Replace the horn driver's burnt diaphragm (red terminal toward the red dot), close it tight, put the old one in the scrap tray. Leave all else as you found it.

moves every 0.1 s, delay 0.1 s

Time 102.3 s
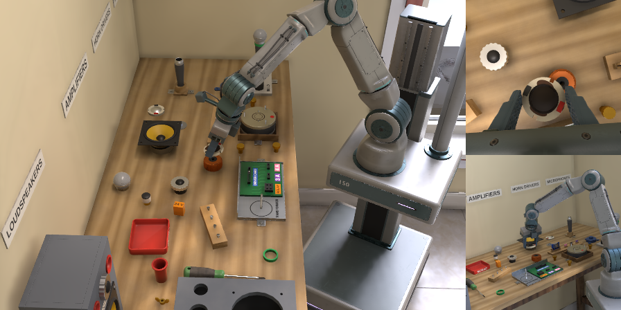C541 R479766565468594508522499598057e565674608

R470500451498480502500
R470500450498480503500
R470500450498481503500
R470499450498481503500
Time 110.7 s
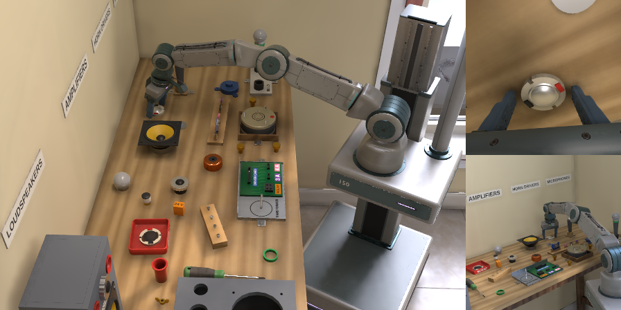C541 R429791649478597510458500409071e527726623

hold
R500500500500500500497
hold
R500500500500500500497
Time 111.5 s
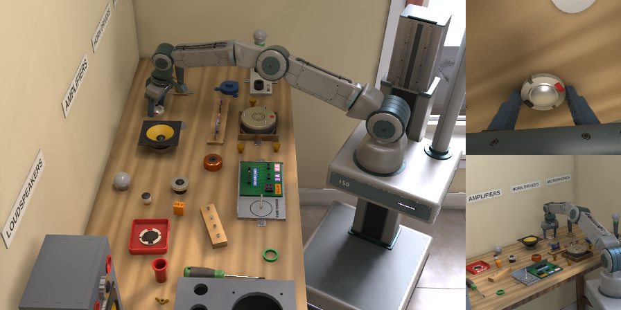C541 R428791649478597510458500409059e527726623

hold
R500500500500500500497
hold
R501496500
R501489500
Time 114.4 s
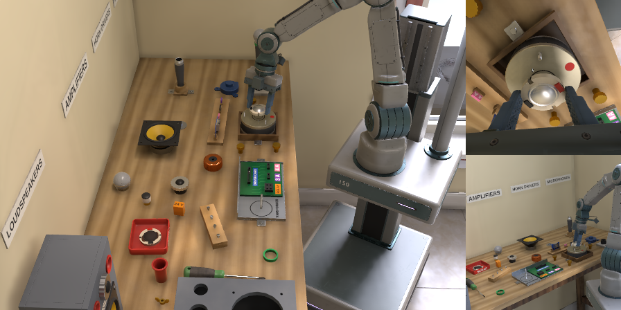C541 R516772624488597480585500447057e597667626

hold
R500503500
R500507499
R500510499
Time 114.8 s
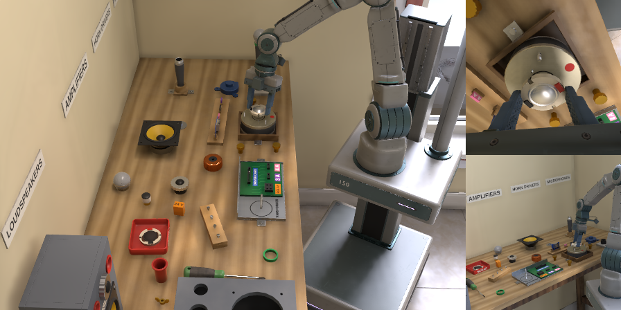C541 R517773624488597480585500447057e597668626

R499510500
R500509500
R500507500
R500504500
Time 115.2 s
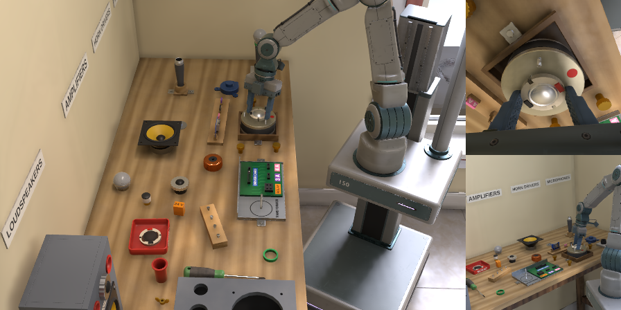C541 R516777623488597479585500447057e595669628

hold
hold
R500500500500500500511
hold
hold
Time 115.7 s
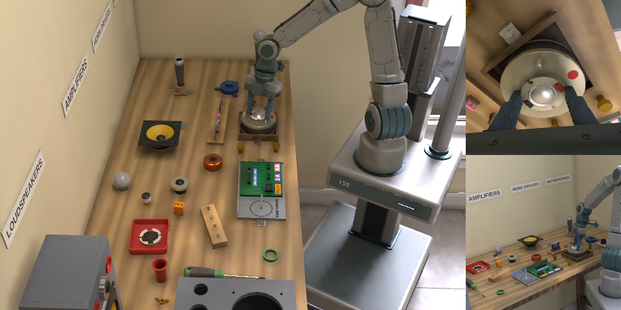C541 R516778624488597479585500447068e595669629

hold
R500497500
R500492500
R499483503503497501500
R497472508506491503500
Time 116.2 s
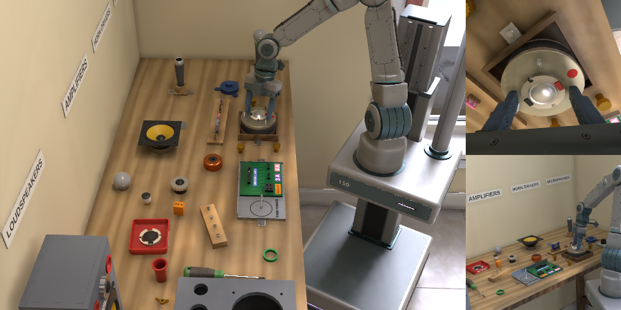C541 R516776624488597479585499447068e595669628

R492472519510485504500
R486485536514481505500
R480496548516478505500
R479500551517477504500
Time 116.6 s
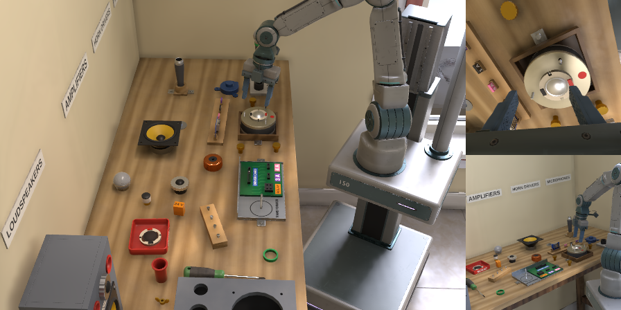C541 R513767632485598490593511465068e598667624

R479500551518477503500e491511522
R479500550518477502500
R479499551518478501500
R479499551519478500500
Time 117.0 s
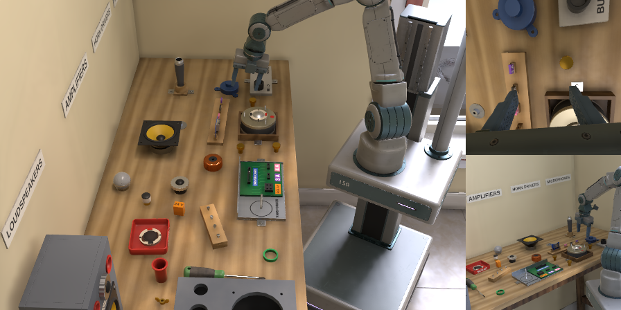C541 R504767653481598509598519501068e593671633

R480499551519478499500
R480500551519478498500
R482506544519479497500
R486518533518480496500e486513512
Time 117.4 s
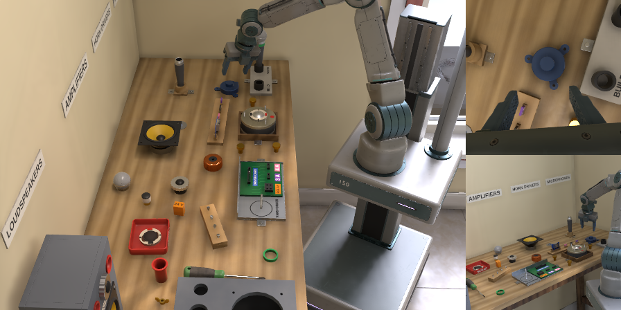C541 R495767675476593527592513537068e588677640

R491523519514485497500e488511509
R496521508507492498500e491507505
R500513501e495503501
Re498500500
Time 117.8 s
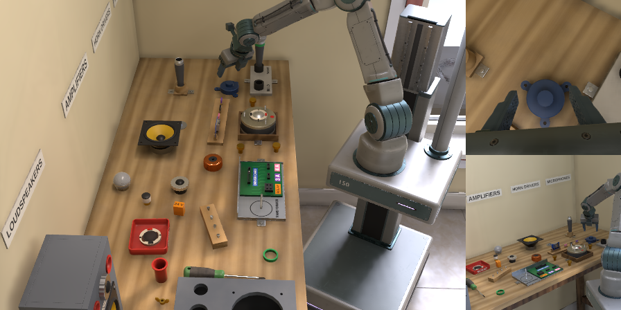C541 R491774684473588539582500557068e583681644

R500501500
hold
R500500500
R500502500501500500497
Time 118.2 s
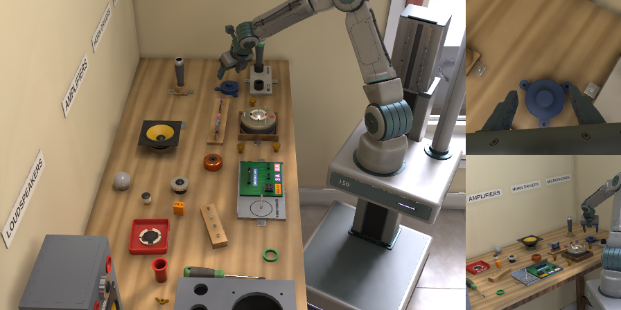C541 R491776684473588539582500558068e582681644

R500505500
R500511500
R500518500500500501497
R500519500
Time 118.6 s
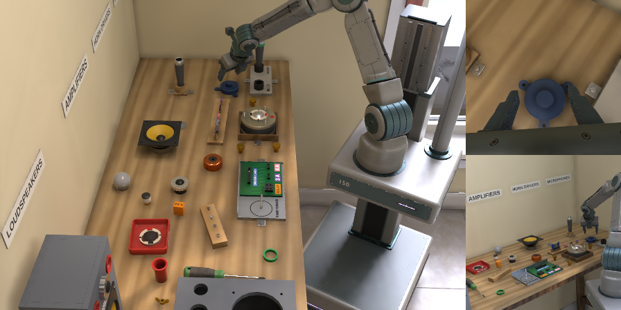C541 R491778684473588540582499558065e581682644

R500515500500500500497
R500508500
R500503500500500500497
hold
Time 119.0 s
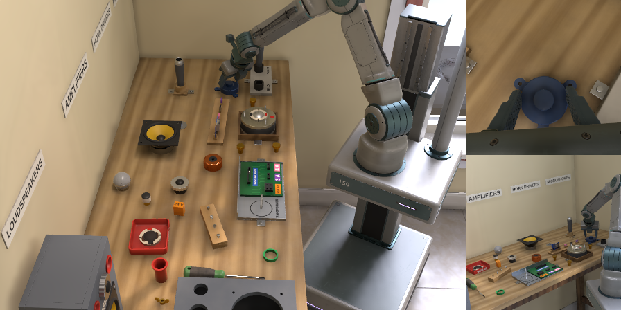C541 R491784684472588540582500557059e579684645

R500500500500500500497
hold
R500500500500500500460
R501500500500500500460
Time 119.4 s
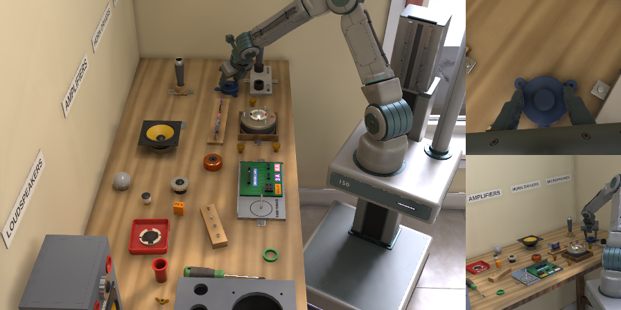C541 R491785684472588539582500557053e579684645

R500500500500500500490
R500500500500500500490
R500497500500500500490
R500492500
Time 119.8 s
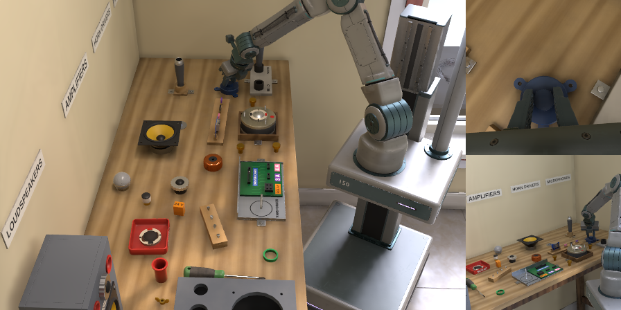C541 R491785684472588539582500557026e579684645

R500484499
R501476497e511493496
R503468492
R507460486
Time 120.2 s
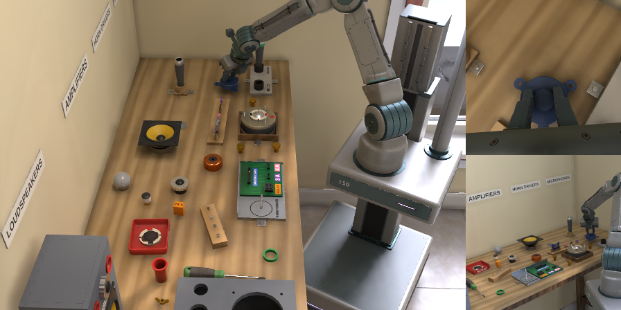C541 R491777684472588540582500557026e581682644

R510460475
R515473462
R519488453
R521496449e514480465
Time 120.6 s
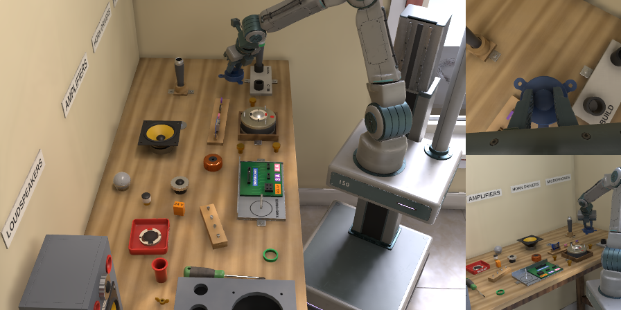C541 R497764671472587540582500557026e589673634

R521498449
R521499450
R521499448
R521498448
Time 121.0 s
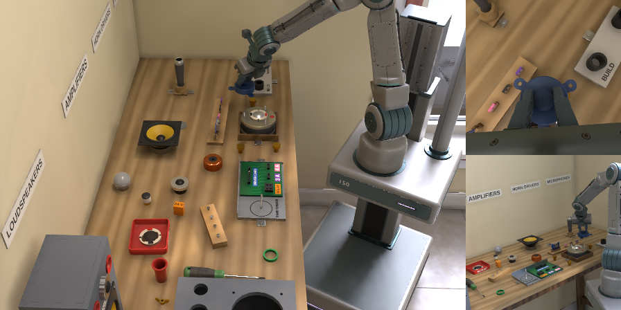C541 R506763650472587540582500558026e595665617

R520498450499501500500
R519499453
R515502462
R509507478
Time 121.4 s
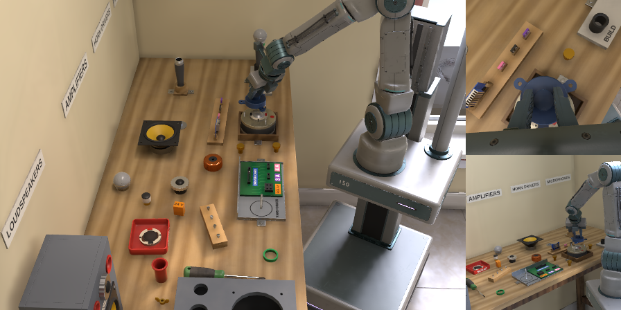C541 R514762630472587540582500557026e601660597

R503509491
R501507498
hold
hold
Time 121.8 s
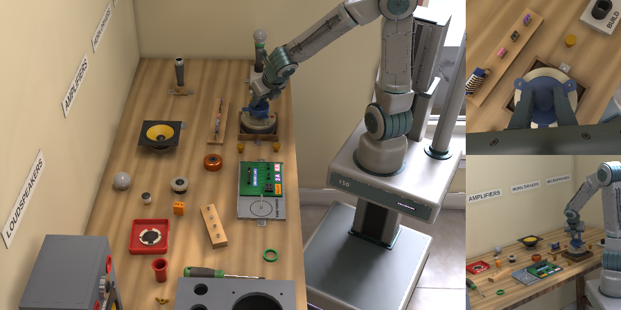C541 R516765626473588540582500557026e601660594

hold
R499503501
R499507501
R500509501
R500509500
